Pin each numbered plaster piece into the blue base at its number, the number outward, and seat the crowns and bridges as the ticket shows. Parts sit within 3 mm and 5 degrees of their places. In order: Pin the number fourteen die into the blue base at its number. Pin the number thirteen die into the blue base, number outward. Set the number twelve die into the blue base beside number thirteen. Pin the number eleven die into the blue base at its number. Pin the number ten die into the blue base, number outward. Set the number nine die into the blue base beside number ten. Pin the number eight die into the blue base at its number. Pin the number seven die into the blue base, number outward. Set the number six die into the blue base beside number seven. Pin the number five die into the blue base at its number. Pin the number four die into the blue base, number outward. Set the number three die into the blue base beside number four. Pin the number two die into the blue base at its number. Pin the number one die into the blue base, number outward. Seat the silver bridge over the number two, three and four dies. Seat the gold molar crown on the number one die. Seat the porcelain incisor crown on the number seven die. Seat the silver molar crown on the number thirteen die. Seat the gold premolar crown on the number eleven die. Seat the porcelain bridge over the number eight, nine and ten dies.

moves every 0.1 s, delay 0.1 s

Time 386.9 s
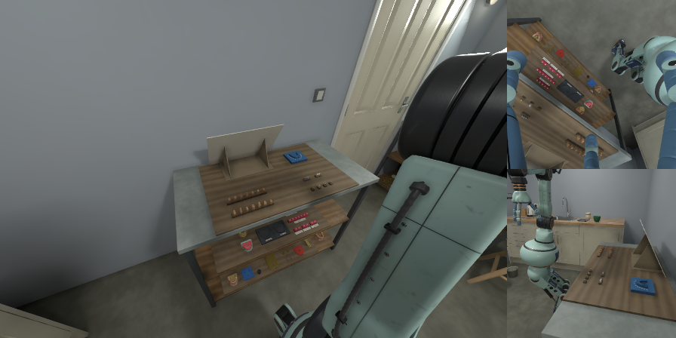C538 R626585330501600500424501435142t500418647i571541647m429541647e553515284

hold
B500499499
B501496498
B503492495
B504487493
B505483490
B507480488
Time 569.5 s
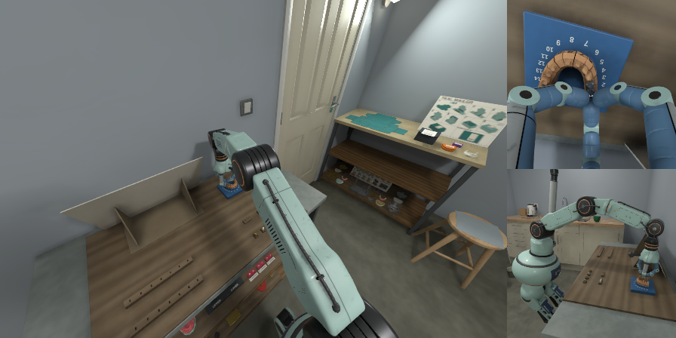C538 R466648410502600498408501460005t500488632i510506632m492504632e503567336

Rt500495500m487508500
Rm495503501
Rm501500501
hold
hold
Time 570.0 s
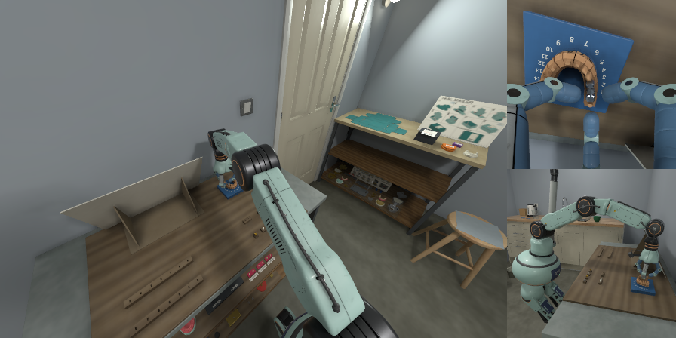C538 R466648410502600498408501460028t500479633i518511632m479512633e503567336

hold
R500496500t500502499i498499499m502499499
R500493499500501500500t500504498i495497497m505497497
R503493494500506500500t500501499i498499499m502499499
R507494488500513500500t500503499i496497498m504497498
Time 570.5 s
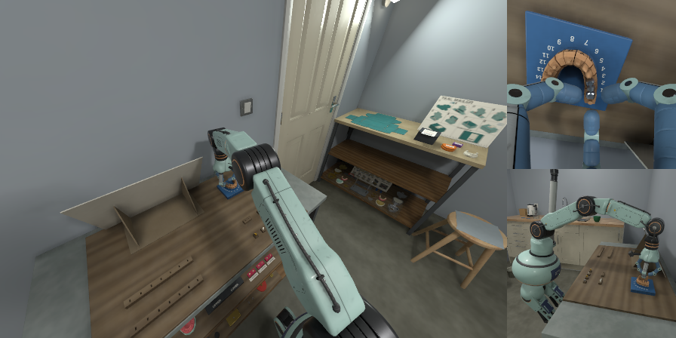C538 R466646410502600499408501461023t500481632i517510631m483510632e503566335

R514496477501526500500t500498502i502501502m498501502
R519498466501537499500t500498501m498501502
R523499458501544499500t500498501
R526499454501549499500
R527499454500551499500
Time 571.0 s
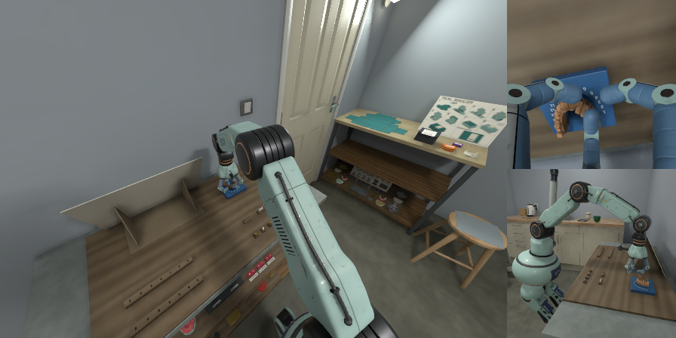C538 R474645396502600499401502514023t500480632i517510632m483510633e508547325

R527500454500551500500
R526500454500550500500
R527499453500551499500
R527499453500551499500
R526501454500551499500
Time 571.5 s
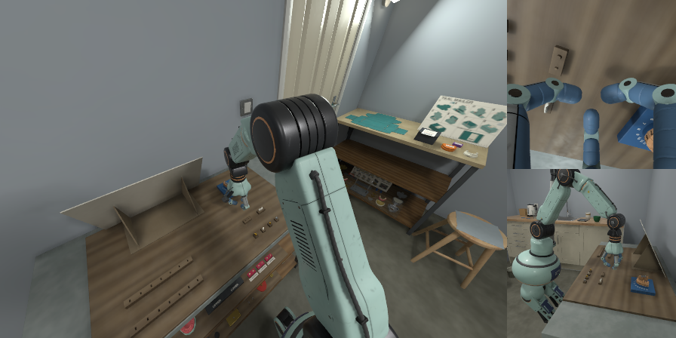C538 R488644370500600500456500590024t500480633i517510633m483510633e517529308

R525505456500550500500
R524510458500547500500
R519515466499537500500
R514518475499527500500
R508517487499515500500
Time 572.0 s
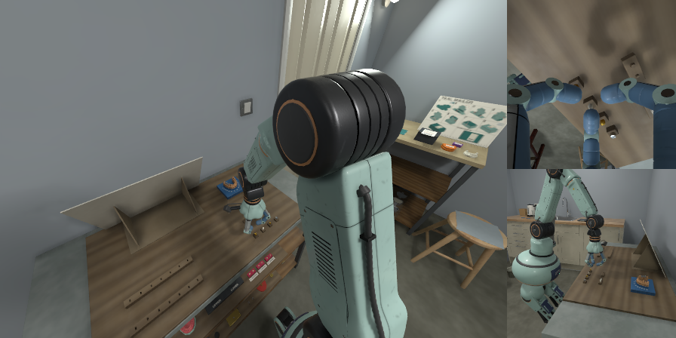C538 R501649348500600501540500592024t500480633i517510633m483510633e523521295

R503512495500506499500
R501506499
R500502500500500500500
hold
R500500500
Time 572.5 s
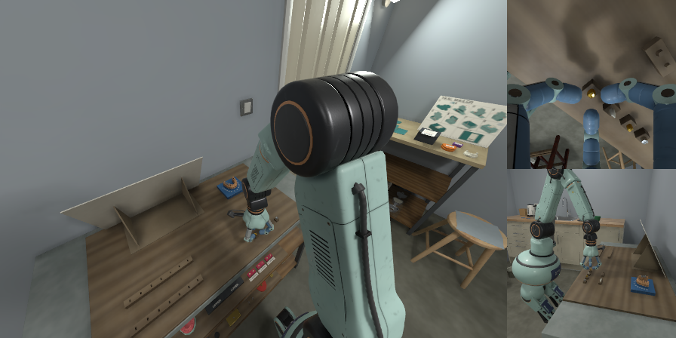C538 R504654344500600500553500585024t500480633i517510633m483510633e523521296

hold
R500502500
R500504500
R500504500
R500504500
hold
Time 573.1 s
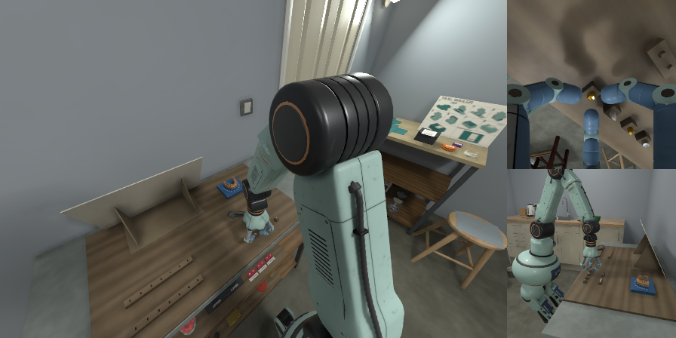C538 R504655344500600500553500585024t500480633i517510633m483510633e522522297

hold
hold
Rt500506500i496498500m505498500
hold
Rt500505500i496497500m505497500
Rt500504500i496497500m504497500
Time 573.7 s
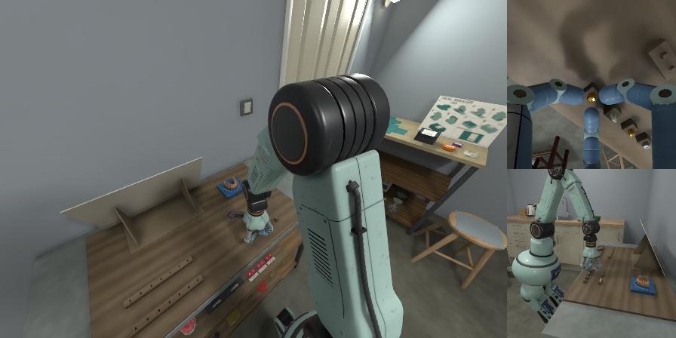C538 R504656344500600500553500585017t500484633i515509633m486509633e522522298

Rt500504500i496497500m504497500
Rt500504500i495498500m505497500
Rt500504500i495498500m505497500
Rt500505500i495498500m505497500
Rt500499500i498499500m501500500
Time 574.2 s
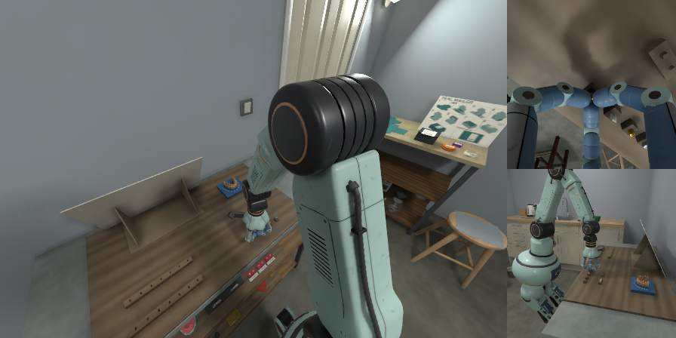C538 R504656344500600500553500585003t500490633i509505633m492505633e522522298

Rt500501498i498499497m503498497
hold
Ri498499498
hold
R500499500m502499499
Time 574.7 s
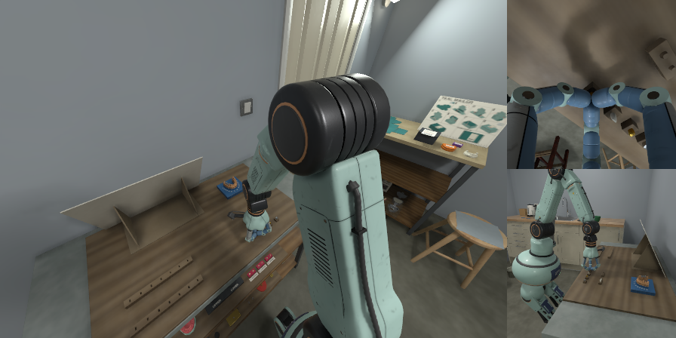C538 R504656344500600500553500585002t500490632i508505633m492504633e522522298

R500498500
R500498500
R500497500
R500495500
R500494500
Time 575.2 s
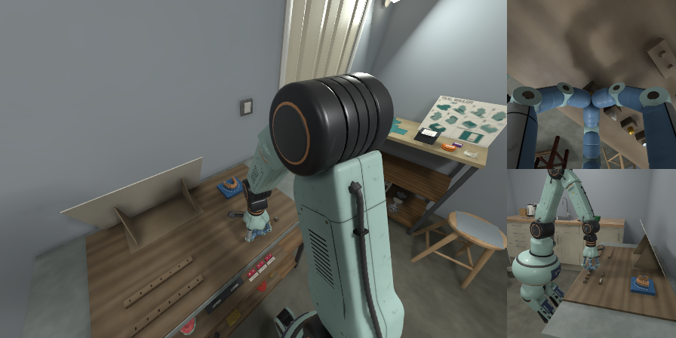C538 R504655344500600500553500585002t500490632i508505633m492504633e522522297

R500494501
R500495501
R500496500
hold
R500499500
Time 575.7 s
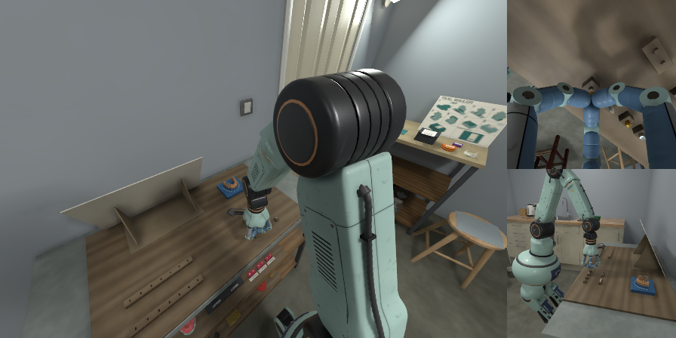C538 R504652344500600500553500585002t500490632i508505633m492504633e523521295

hold
hold
hold
R500493501
R498486503500501500500
R495481507500504500500
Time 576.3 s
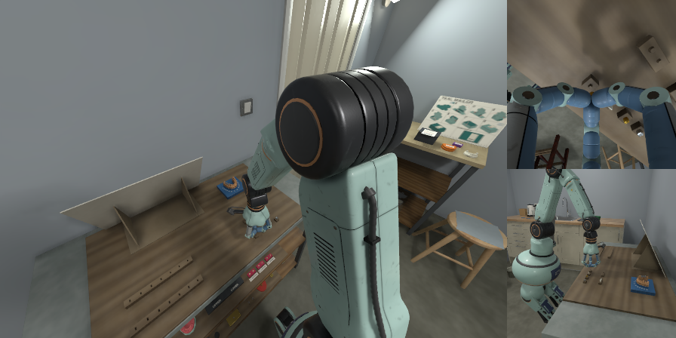C538 R504650344500600500553500585002t500490632i508505633m492504633e524520294

R492480513500507500500
R488487522499510500500
R483495530499514500500
R479499537500519500500
R476500541501521500500
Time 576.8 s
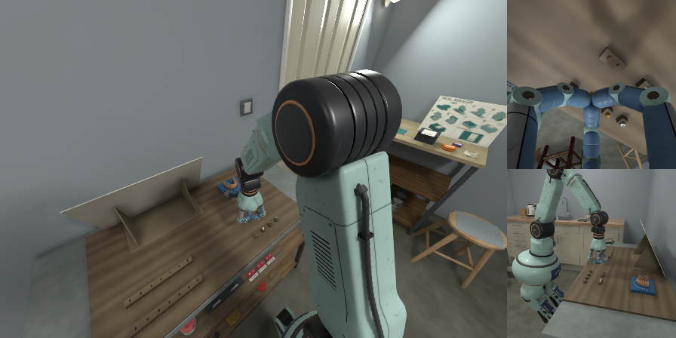C538 R497643356500600499569500573002t500490632i508505633m492504633e523521295

R475501542501522500500
R475501543500522500500
R475500543500523500500
R476500541501523500500
R477501540501523500500
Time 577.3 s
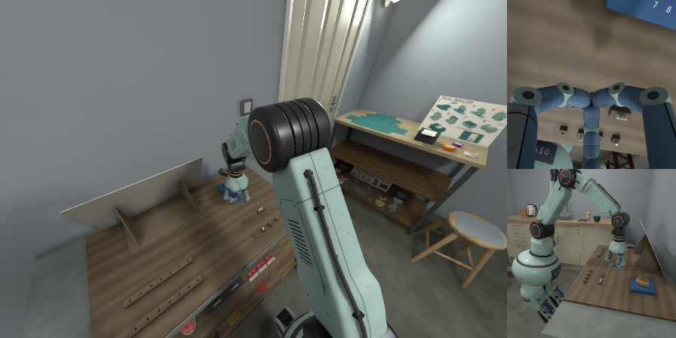C538 R483643379500600499593500537002t500490632i508505633m492504633e515532312

R478501539501523500500
R479501536501522500500
R480500534501522500500
R482500532501522500500
R483501529501522500500
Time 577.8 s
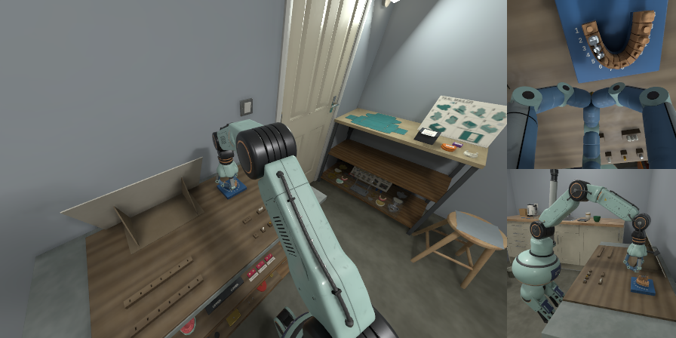C538 R471642399501600499600499494002t500490632i508505633m492504633e508548326

R486501525501520500500
R488500521501518500500
R491500514501514500500
R494501510501511500500
R497501506500507500500
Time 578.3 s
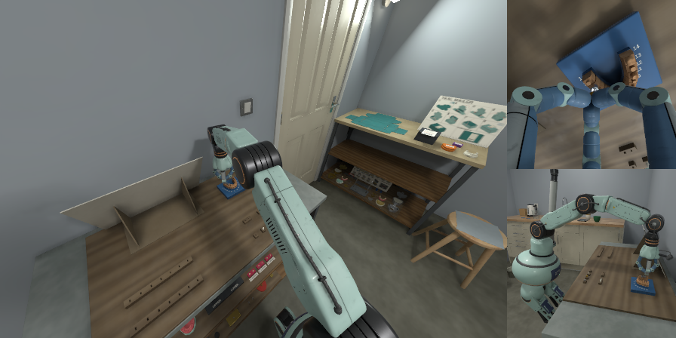C538 R465643411501600500592499461002t500490632i508505633m492504633e503564334

R498502503500503501500
R499503501
R500502500501500500500
hold
hold
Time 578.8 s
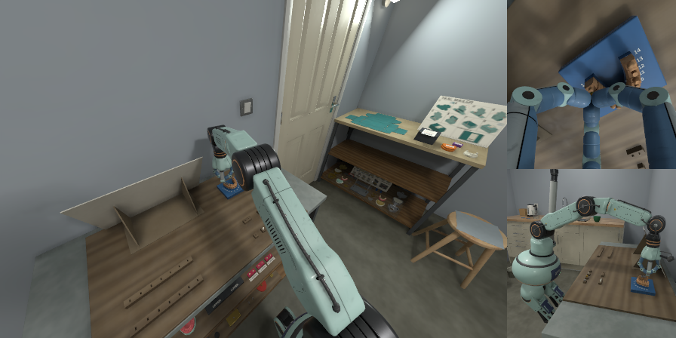C538 R464644412500600500590500457002t500490632i508505633m492504633e503567336

hold
R500502500
R500503500
R500504500
R500504500
R500503500
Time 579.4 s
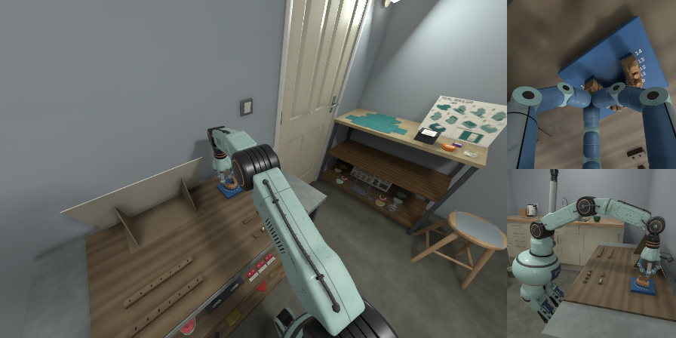C538 R464645412500600500590500457002t500490632i508505633m492504633e503567336

R500502500
hold
R500501500
R500502500
hold
